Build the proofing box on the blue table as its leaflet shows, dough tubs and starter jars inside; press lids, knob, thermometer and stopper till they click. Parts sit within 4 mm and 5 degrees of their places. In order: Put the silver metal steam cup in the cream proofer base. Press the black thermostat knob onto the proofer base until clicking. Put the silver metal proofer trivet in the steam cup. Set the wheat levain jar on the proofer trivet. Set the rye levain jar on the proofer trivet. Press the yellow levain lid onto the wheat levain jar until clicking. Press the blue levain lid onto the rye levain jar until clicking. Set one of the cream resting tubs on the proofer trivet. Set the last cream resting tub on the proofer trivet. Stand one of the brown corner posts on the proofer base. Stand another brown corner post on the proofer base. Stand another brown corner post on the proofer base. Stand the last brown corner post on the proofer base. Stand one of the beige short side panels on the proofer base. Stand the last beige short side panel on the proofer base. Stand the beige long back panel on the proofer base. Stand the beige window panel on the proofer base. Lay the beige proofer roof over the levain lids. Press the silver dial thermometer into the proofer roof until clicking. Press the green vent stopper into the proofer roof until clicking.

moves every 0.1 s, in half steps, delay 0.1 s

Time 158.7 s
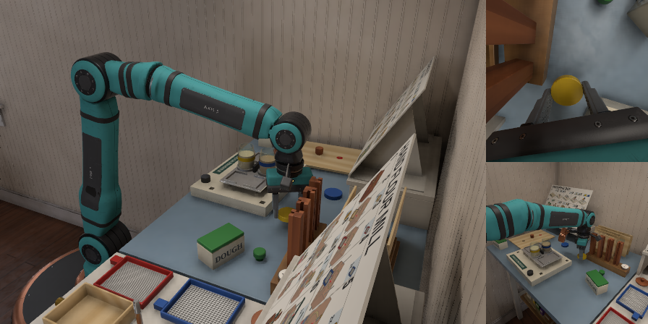C526 R522646468500600500400500495053

R483380537499544499500
R473372557500556500500
R465382577500566500500
R460396593500574500500
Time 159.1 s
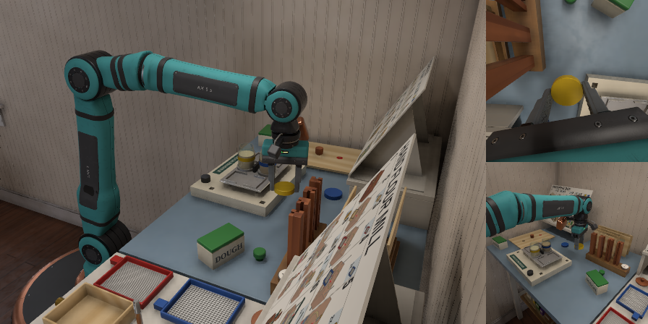C526 R520627474500600500402500521053

R455418602500578500500
R453434609501582499500
R452450614501584499500
R450462618501584499500
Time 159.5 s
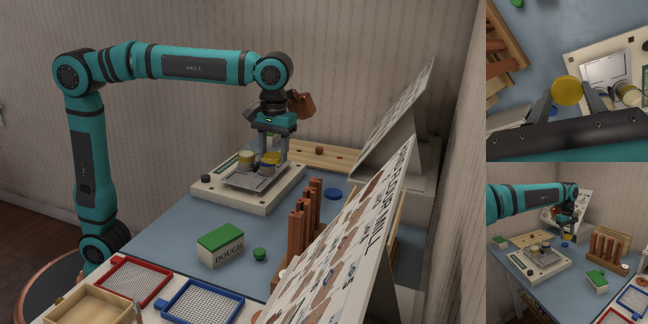C526 R513614490500600500421500561053

R449472619501584499500
R446480622503584500500
R441488623503582500500
R439498620501576501500
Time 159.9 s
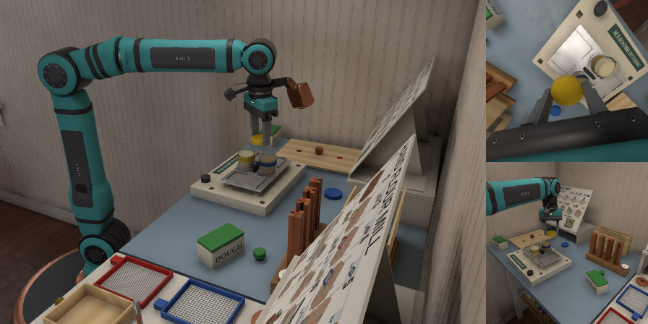C526 R505610510500600500458500591053

R444520605500564500500
R453542583500550500500
R470554554501534499500
R483552529501520499500
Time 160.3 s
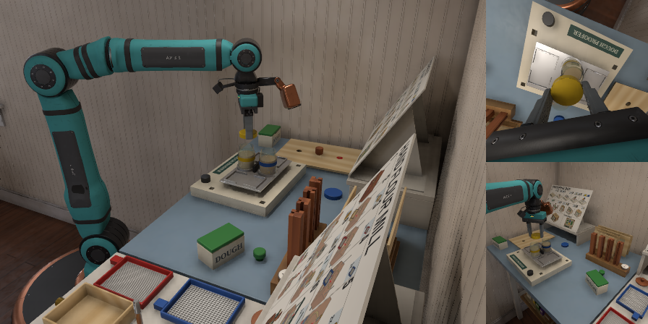C526 R496615527500600499494501600053

R491534511
hold
R497506500
hold
